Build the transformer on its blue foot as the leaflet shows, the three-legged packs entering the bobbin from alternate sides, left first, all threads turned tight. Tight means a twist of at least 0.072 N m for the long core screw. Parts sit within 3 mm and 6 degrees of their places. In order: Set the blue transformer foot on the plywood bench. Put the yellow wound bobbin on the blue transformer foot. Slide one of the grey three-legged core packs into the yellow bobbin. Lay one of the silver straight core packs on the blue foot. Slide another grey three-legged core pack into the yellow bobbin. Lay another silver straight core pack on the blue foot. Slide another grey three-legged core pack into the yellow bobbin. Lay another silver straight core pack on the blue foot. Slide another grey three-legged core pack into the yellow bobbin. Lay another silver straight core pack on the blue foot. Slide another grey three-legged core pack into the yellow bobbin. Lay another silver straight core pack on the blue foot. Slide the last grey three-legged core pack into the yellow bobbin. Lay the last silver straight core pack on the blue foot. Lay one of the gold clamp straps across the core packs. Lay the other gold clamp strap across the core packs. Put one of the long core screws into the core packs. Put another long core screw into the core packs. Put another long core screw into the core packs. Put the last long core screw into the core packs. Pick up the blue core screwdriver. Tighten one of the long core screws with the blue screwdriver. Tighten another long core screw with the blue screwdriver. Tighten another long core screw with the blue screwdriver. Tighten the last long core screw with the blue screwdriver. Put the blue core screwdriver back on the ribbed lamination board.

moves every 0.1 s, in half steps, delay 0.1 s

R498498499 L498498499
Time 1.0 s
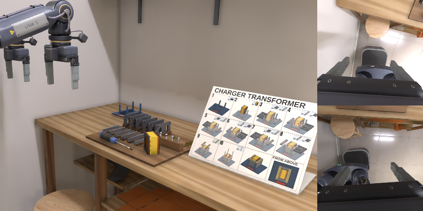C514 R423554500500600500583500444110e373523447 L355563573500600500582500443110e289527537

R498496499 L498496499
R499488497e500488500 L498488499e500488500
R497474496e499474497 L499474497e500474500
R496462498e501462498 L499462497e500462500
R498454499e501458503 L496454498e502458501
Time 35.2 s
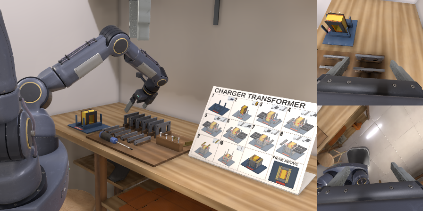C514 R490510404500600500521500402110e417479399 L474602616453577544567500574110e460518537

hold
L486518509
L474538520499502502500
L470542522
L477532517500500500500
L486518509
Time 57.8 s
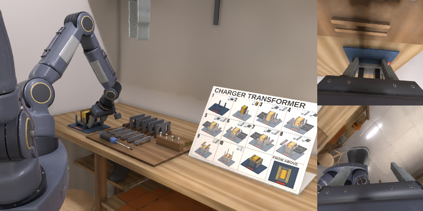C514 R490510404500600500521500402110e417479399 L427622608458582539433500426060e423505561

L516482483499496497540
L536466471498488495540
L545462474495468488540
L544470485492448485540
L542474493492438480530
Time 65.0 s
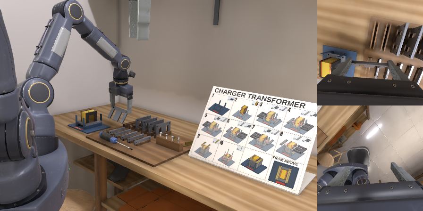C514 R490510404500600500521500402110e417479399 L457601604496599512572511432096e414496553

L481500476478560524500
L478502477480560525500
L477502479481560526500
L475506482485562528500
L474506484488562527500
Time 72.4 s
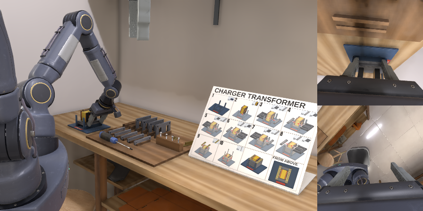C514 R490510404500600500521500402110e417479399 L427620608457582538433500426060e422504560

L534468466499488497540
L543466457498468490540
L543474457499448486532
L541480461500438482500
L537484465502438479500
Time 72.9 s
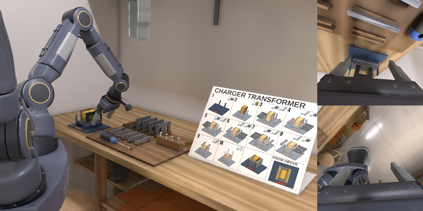C514 R490510404500600500521500402110e417479399 L437613598455586523462505408110e422501557

L533486472506440476500
L531486476507440474500
L526488480510440473500
L524492485512442473500
L521494486515444472500
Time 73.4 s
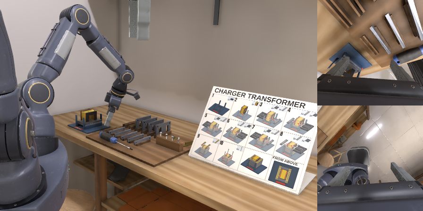C514 R490510404500600500521500402110e417479399 L445610592468594508519515403110e419499555

L519494490518446471500
L516496491520444470500
L514496494522444471500
L514496496524444472500
L513496498526446473500
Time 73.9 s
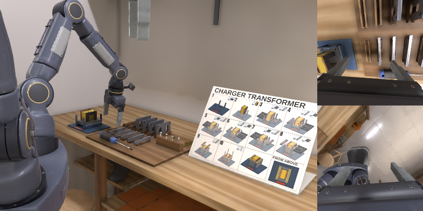C514 R490510404500600500521500402110e417479399 L450609591488598516568520429110e415494550

L511496497526446473500
L509498496527444476500
L508498498527442478500e517492477
L506500497526442480500
L506500497528440481500
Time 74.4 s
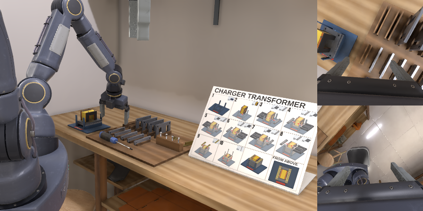C514 R490510404500600500521500402110e417479399 L453609590495593536596514476110e418491543

L507498495526440485500
L507498495526440489500
L508500493525438491500
L510502490523438494500
L512504486521436500500
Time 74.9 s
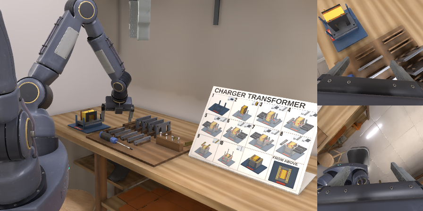C514 R490510403500600500521500402110e417479399 L456610588479584550594503533110e435494534

L515504485519438503500
L517506482515442506500
L513504484511454506500
L508502489507468504500
L506500494504482502500
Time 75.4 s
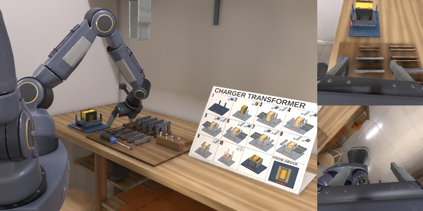C514 R490510403500600500521500402110e417479399 L459611585454576545569500572110e450503531

L502500496
L498500499
hold
hold
hold
L484518512
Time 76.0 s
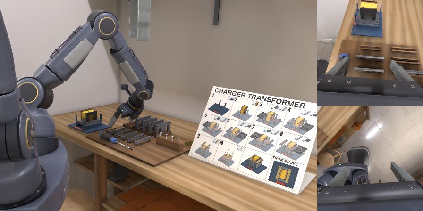C514 R490510403500600500521500402110e417479399 L460611585452576544567500574110e450504531

L474538523
L471544525498502499500
L478532520
L485516510
hold
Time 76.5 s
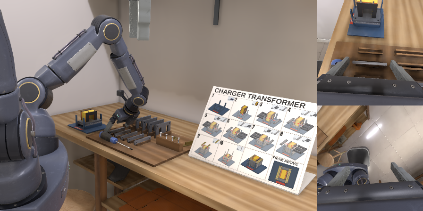C514 R490510404500600500521500402110e417479399 L455620590453577543568500573110e453508534

hold
hold
L498498499500500500496
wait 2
L498500499500500500496
hold
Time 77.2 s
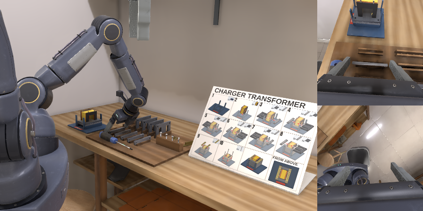C514 R490510403500600500521500402110e417479399 L454620590453577543568500573102e453508534

L498500499500500500496
hold
L498498499500500500496
hold
L498498499500500500496
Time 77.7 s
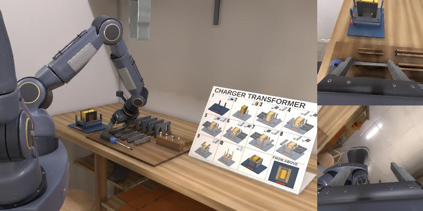C514 R490510403500600500521500402110e417479399 L454620590452577543568501573096e454508534

hold
L498498499501500498496
hold
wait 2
L500476500
L496454503
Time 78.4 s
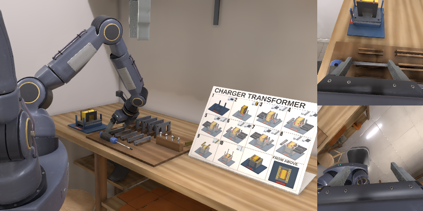C514 R490510403500600500521500402110e417479399 L454620590453577544568500573096e453507534

L481450510493500492500
L461462522484500483500
L439468538471498469500
L425468546463498460500
L418462552460500456500
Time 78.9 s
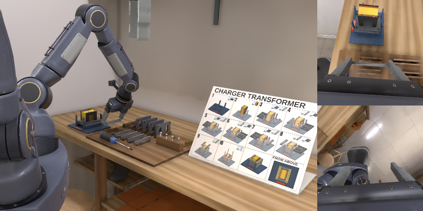C514 R490510403500600500521500402110e417479399 L445609596466589531567500574096e427494544

L419454554460500456500
L422454561462500457500
L421460567464500458500
L419476570465502459500
L420492569468502462500
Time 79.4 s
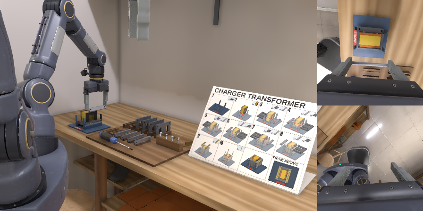C514 R490510403500600500520500402110e417479399 L424598612504600496567500574096e405495555

L422510570470500466500
L423530568470500466500
L438558548470500466500
L456576527473500470500
L478572507478500477500
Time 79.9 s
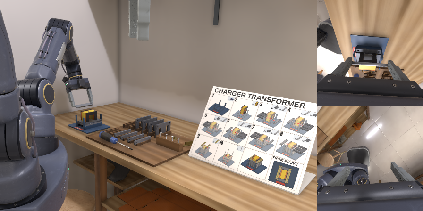C514 R490510404500600500521500402110e417479399 L406607628534589469567500574096e396521580

L494552494487500486500
L500526491495500493500
hold
hold
hold
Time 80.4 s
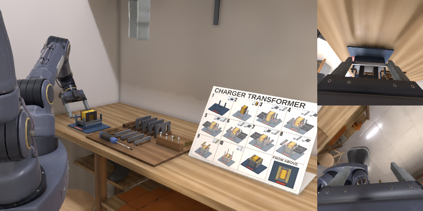C514 R490510404500600500521500402110e417479399 L405617628543582461567500574096e394529584

L505504491499504502500
L510510485499508502500
L514510482500508500500
L512504486
L509500491
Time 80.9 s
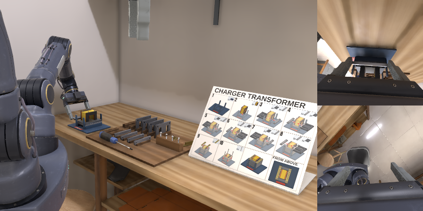C514 R490510404500600500521500402110e417479399 L407619625540582459571500571096e396529584

L506500497500498500500
L505500496500494500500
L505502491500490500500
L502502492
L500504496
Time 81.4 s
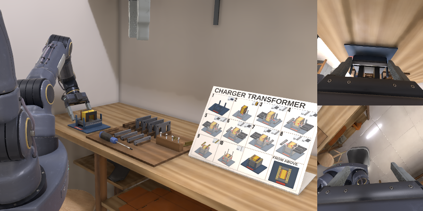C514 R490510404500600500521500402110e417479399 L409619624543582461567500574096e396527583

L499508497
L499508497
hold
hold
L500502496
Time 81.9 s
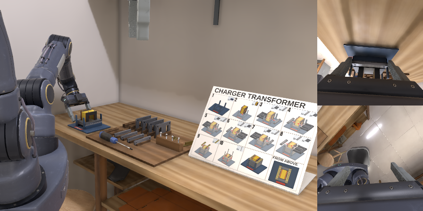C514 R490510404500600500521500402110e417479399 L409620624543582461567500574096e396528583

L503500495
hold
L500500496
hold
hold
L500500496500500500510
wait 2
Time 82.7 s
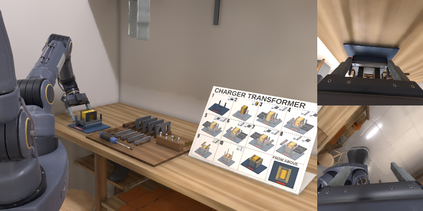C514 R490510404500600500521500402110e417479399 L409620623543582461567500574096e396527583

hold
L499500497
hold
L494498503
L484496512
L482496513
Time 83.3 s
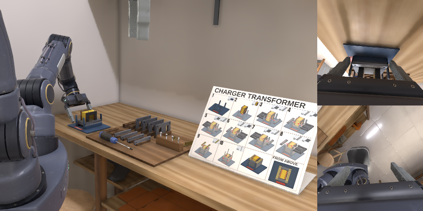C514 R490510404500600500521500402110e417479399 L409620624543582461567500574106e395528583

hold
hold
hold
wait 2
L498498499500500500460
L498498499500500500460
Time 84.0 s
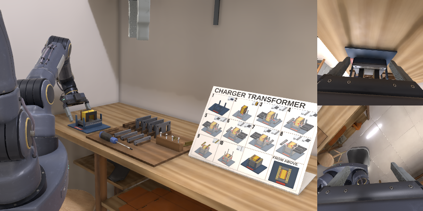C514 R490510404500600500521500402110e417479399 L407620626543582461567500574106e395529584

L499498497500500500460
L499498497500500500460
L499498497500500500473
hold
hold
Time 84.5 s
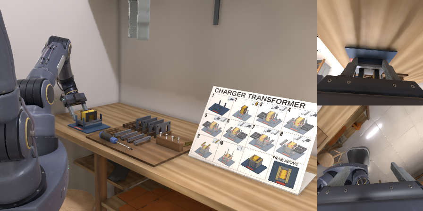C514 R490510404500600500521500402110e417479399 L407620626543582461567500574060e395529584

L498498499
L499498497
L506498492
L513498489
L509498491
hold
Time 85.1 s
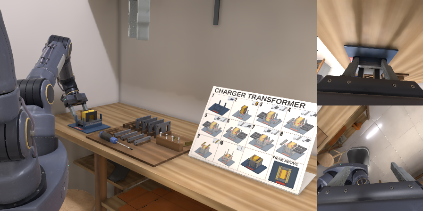C514 R490510404500600500521500402110e417479399 L409620624543582461567500574060e396528583

L499498497
hold
L496494500502500501540
L486474513504500502540
L482450525503500506540
L511426517511502517540
